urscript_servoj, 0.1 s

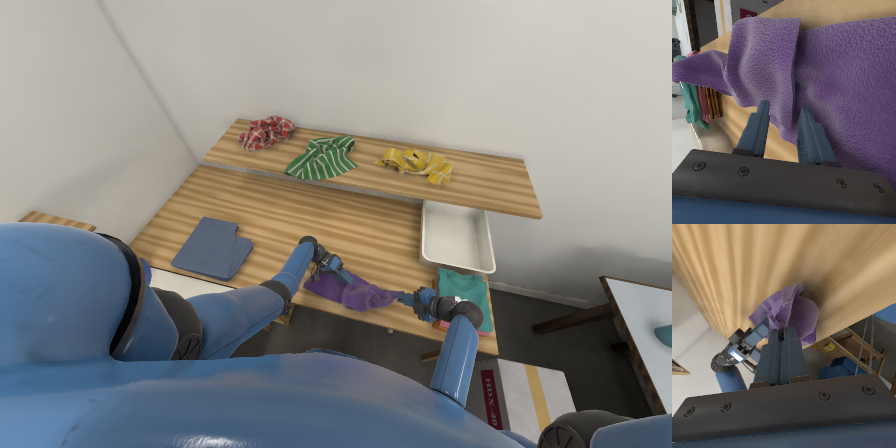R joints 18 -13 102 46 -86 -150, 398 -148 903, 27 67 -69, -67 -39 -64, 4. L joints 2 18 44 49 -85 -31, 449 57 817, -21 -76 -62, 16 60 -79, 33. Torso joints 801. Base. Camera 100 18 1716, 56 14 -82, 24 -97 0
servoj([0.3059, -0.2282, 1.7741, 0.8036, -1.4950, -2.6141]) # right
rq_move(243) # right
servoj([0.0265, 0.3219, 0.7730, 0.8578, -1.4903, -0.5449]) # left
rq_move(165) # left
set_torso([0.801])
set_base([0.000, 0.000, 0.0000])

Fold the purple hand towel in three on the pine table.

servoj([0.3060, -0.2270, 1.7734, 0.8034, -1.4958, -2.6124]) # right
rq_move(242) # right
servoj([0.0242, 0.3247, 0.7612, 0.8602, -1.4834, -0.5496]) # left
rq_move(162) # left
